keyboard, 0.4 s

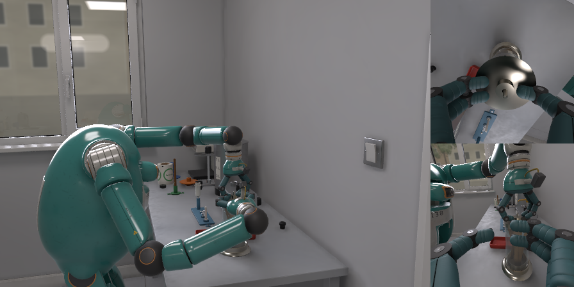R 49 360 1214, -23 -1 97, 97 0 23, 21, tips 0 -20 129, 12 18 131, -12 18 130. L 68 405 1367, 3 100 3, -83 4 -55, 37, tips 0 28 129, 12 -26 130, -12 -26 130. Base. Camera 614, 0 15 99, 100 2 0

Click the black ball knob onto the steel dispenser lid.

R> x1 L> r6 z5 thumb 0 3 0 index 0 -2 0 middle 0 -3 0
